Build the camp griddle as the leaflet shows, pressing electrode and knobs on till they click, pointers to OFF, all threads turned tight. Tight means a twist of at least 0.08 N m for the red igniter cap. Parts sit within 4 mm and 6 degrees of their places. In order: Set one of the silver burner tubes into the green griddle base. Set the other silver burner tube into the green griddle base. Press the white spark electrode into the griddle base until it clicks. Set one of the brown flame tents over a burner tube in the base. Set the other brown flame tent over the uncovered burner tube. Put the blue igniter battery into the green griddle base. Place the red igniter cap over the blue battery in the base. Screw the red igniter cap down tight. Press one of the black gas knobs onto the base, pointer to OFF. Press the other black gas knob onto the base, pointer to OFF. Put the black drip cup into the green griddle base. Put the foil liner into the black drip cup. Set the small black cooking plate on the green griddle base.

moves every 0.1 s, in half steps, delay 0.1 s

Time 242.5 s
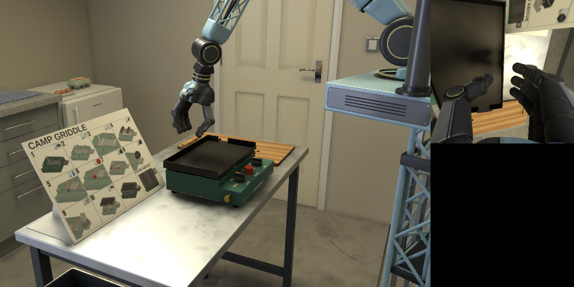C519 R477608599478597506415478548040t500467676i530531678m500530678r470531678e557445600

R516472495507502519500t500487500i500512500m500512500r500512500
R513476495505500516500t500487500i500512500m500512500r500512500
R511480496504500514500t500488500i500511500m500511500r500511500
R513480502505500513500m500508500
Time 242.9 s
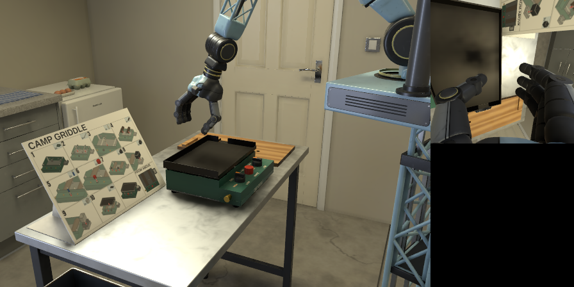C519 R480602598465593509419465547068t500453676i530545678m500544678r470544678e559436584

R510482497504500511500
R509482495504500511500
R510482501504500511500
R511480498504500514500
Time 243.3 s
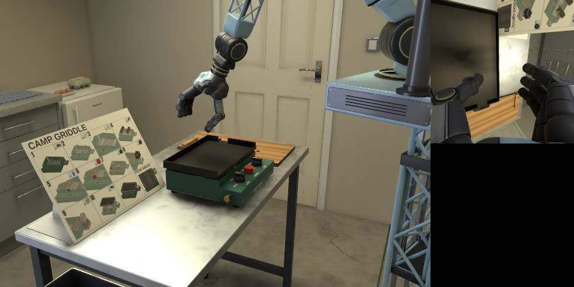C519 R482598597457589512422457546079t500448676i530550678m500550678r470550678e558433566

R510480497504500514500e505496441
R510480497505500513500e507498445
R511476498506500515500e507498442
R511478498506500515500e504498449
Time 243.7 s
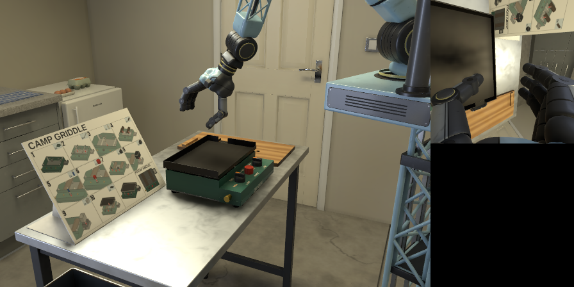C519 R484593597448584514427448544080t500447676i530550678m500550678r470550678e559432554

R506488499503500510500e500500469
R503498501e500502488
Re501502497
hold
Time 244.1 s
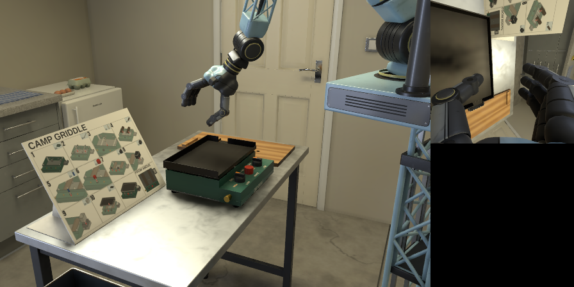C519 R485591597443581516430442543080t500447676i530550678m500550678r470550678e560432547

hold
hold
R497498502
R497496502
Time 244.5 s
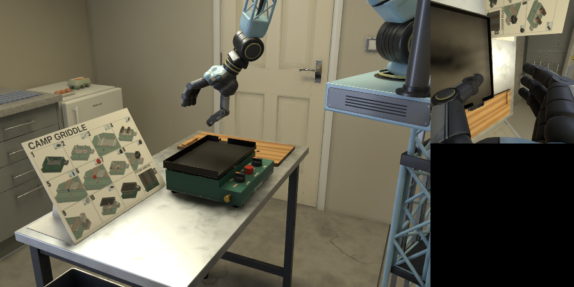C519 R485591597443581516430442543080t500447676i530550678m500550678r470550678e560432547

hold
hold
hold
hold
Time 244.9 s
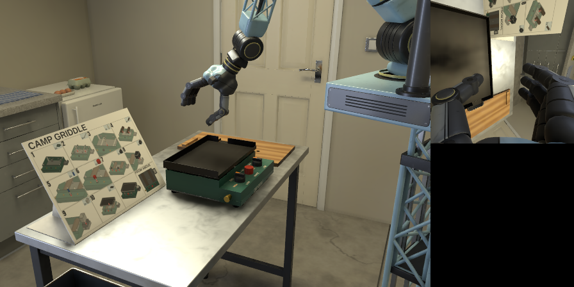C519 R484590597443581516430442543080t500447676i530550678m500550678r470550678e560432547

hold
hold
hold
hold
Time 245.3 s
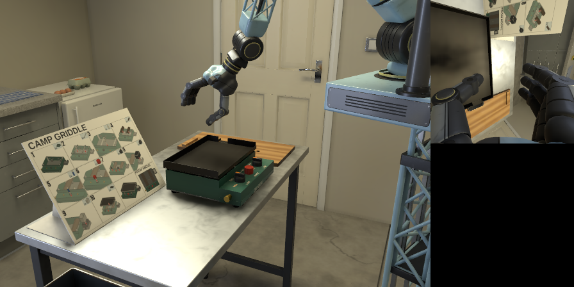C519 R484590597443581516430442543080t500447676i530550678m500550678r470550678e560432547

hold
hold
hold
hold
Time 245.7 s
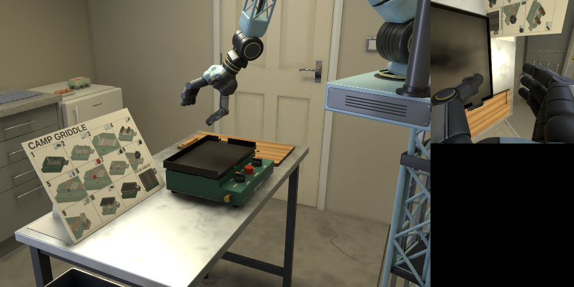C519 R484590597443581516430442543080t500447676i530550678m500550678r470550678e560432547

done
